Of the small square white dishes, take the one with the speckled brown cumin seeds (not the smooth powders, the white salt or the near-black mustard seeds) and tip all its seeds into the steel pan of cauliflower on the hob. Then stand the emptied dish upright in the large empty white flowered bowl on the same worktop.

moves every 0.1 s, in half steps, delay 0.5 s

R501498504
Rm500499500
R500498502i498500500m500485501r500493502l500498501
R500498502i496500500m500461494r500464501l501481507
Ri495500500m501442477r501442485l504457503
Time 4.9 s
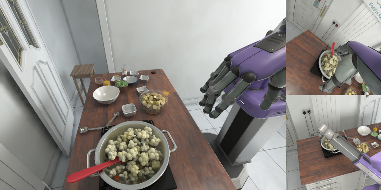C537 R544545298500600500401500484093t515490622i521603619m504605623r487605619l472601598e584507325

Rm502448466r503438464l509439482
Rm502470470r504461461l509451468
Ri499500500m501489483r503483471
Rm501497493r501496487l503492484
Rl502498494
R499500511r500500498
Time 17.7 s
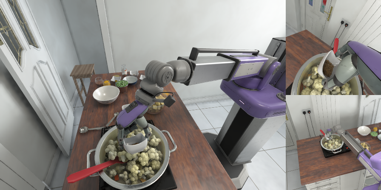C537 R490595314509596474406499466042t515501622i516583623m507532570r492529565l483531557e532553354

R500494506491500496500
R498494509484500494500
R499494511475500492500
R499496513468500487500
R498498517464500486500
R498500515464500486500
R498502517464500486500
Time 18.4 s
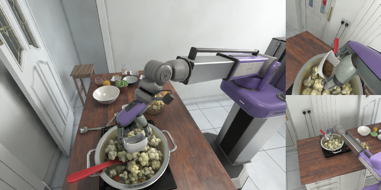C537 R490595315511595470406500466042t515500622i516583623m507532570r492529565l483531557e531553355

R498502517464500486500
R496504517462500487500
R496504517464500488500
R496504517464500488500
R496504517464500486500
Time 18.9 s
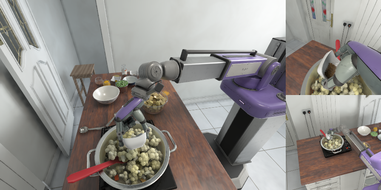C537 R489594317520581445406500466042t515500622i516583623m507532570r492529565l483531557e527559367

R498504517464500486500
R498502517464500486500
R498502515464500486500
R496500516462500487500
R496500517464500486500
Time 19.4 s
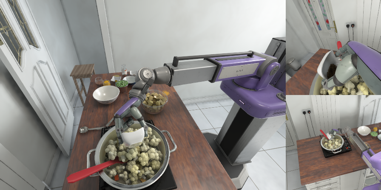C537 R488595319528557423406500466042t515500622i516583623m507532570r492529565l483531557e524570378

R498498515464500486500
R499494513464500488500
R499494513466500488500
R500494515468500489500
R499498513475500492500
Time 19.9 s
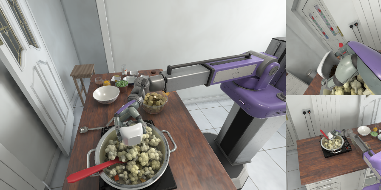C537 R487595322533526409406500466042t515500622i516583623m507532570r492529565l483531557e521584386

R498496509480500493500
R500498506486500495500
R503498503491500496500
hold
R502496501
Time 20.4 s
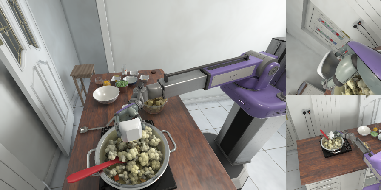C537 R486594325534496406406500466042t515500622i516583623m507532570r492529565l483531557e520596389

hold
hold
hold
hold
hold
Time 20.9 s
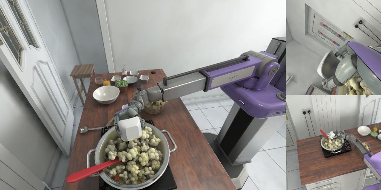C537 R486593326534486407406500466042t515500622i516583623m507532570r492529565l483531557e519601389

hold
hold
hold
hold
hold
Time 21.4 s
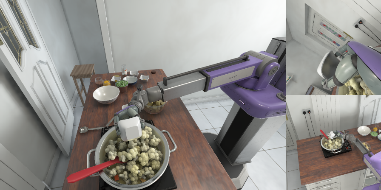C537 R486593326534486407406500466042t515500622i516583623m507532570r492529565l483531557e519601389

hold
hold
hold
hold
hold
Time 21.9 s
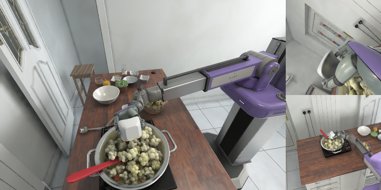C537 R486593326534486407406500466042t515500622i516583623m507532570r492529565l483531557e519600389

R499496511502500501500
R495494520509500504500
R488492536518500508500
R483490548528500512500
R475492558534500512500
R474494562536500514500t503525498i501478498
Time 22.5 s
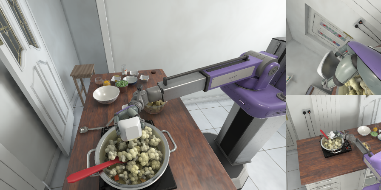C537 R486593326534486407406500466042t515500622i516583623m507532570r492529565l483531557e519600389

R473496564538502513500
R475496564538502513500
R473498564538500513500
R473502564538500513500
R471502567539500515500
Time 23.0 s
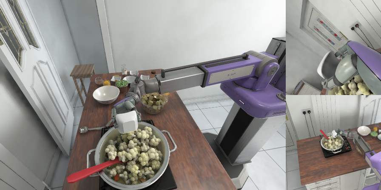C537 R482593334534506406406500466042t515500622i516583623m507532570r492529565l483531557e516592397

R474504568537500516500t500525499
R471504573538500513500
R469508574538500513500
R465510577538500513500
R466512579539500515500
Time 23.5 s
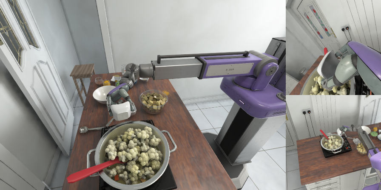C537 R474595351531540414406500467042t516501622i514583623m507532570r492529565l483531557e510578409

R467514576538502513500
R469514576538502513500
R469516574538500513500
R469518574538500513500
R467520574539500515500
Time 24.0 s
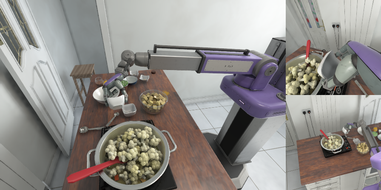C537 R466598370524570432406500467042t515500622i514582623m507532570r492529565l483531557e504568418

R467522574539500515500t500525498
R469524574538500513500
R468526572538502513500
R468526570538502513500
R470528569539500515500
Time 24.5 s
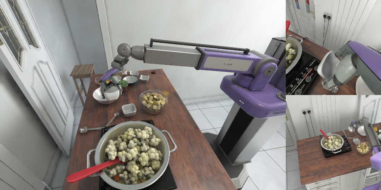C537 R457604390515590459405500467042t515500622i514582623m507532570r492529565l483531557e500563424

R468532572539500515500
R468534572538500513500
R467538574536500512500
R470542571534500512500
R474538560525500510500
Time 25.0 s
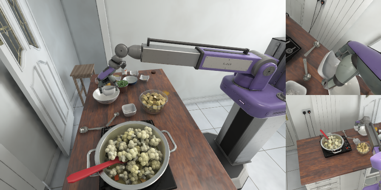C537 R448611410503600491405500468042t514501622i514582623m507532570r492529565l483531557e496564428

R481532546518500508500
R487524530512502505500
R492516518507502502500
R498506509504500501500
hold
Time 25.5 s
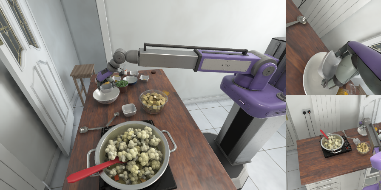C537 R439620429493597523405500468042t514501622i514583623m507532570r492529565l483531557e493572431

hold
hold
hold
hold
R502498500
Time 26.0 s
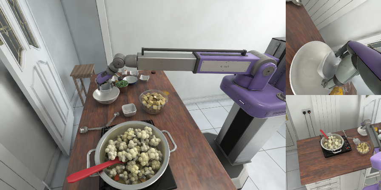C537 R435626437489594532405500468042t514501622i514583623m507532570r492529565l483531557e491578433

R501498498
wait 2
R502498501
hold
R502502501
R502510500
R504524499
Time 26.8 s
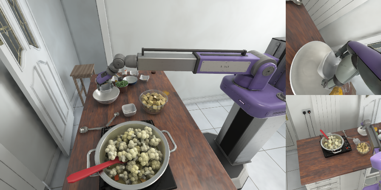C537 R435626437489594533405500468042t514501622i514583623m507532570r492529565l483531557e491578433

R504540499
R502546500
R502544500t500525498i503477498
R502540500
R502534501
R502528501
R502522501
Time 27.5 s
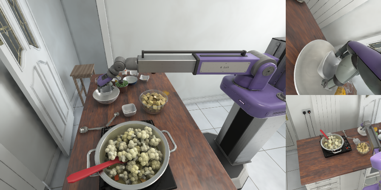C537 R435632437489594533405500468042t514501622i514583623m507532570r492529565l483531557e491583433

R502514500
R502508500
R502504501
hold
hold
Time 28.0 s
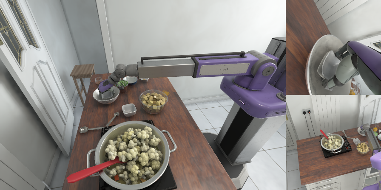C537 R435642437489594533405500468042t514501622i516583623m507532570r492529565l483531557e491592432

Rt502525498
hold
Rt502519499i501483499
Rt500506500i500494500r500500499
Rt500499500i500501500r500500501
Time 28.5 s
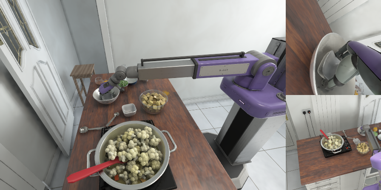C537 R435645437489594533405500468042t513501622i516583623m507532570r492529565l483531557e491594432

Rr499500500
Rt500499500r500500499
Rt500499500i501500500r500500499
Rt500497500i500502500
Rt500494499i500507499m500501505r500500503l500500502
Rt501492499i500513497m500502509r499501506l500500505
Rt501496500i500510498m500502509l499501510
Rt502498500i500507499m500503509l499501507
Rm500502508r500501503
Rt502499500m499502507r500502506l500502506
Rt501503499i500503499
Rt501505501i500497501m500501501
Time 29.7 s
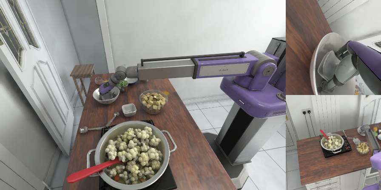C537 R435645437489594533405500468052t513495622i516591622m507533575r492529568l483530559e491594432

R500500500t500513501i500489501m500499497r500499497l501500499
Rt501519501i501481502m501498496l502499496
Rt500499499i500506499m500500501r500500501l500500501
Rt500496499i500511498
Rt500495498i500512497l500501502
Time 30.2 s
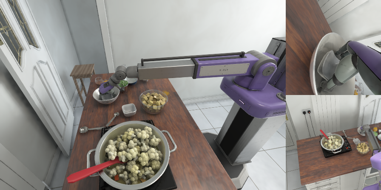C537 R435645437489594533405500468054t515495622i515593621m506536587r492531577l482532569e491594433

Rt500497499m500501501l500500502
Rt500499500i500508498
Rt500499501i500508498l500500501
R500492500
R500486500t500497500i501509497
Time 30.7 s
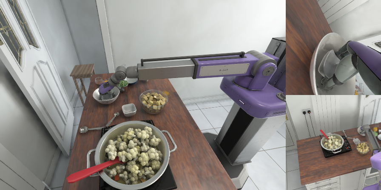C537 R435645437489594533405500468048t515501622i515591622m506535586r492531577l482532569e491594432

R500474500t500497500
R502460501t500496500i501507498
R504442501t500496500i500502499
R506428500t500496500i500499501
R509416502t500497500i500497501
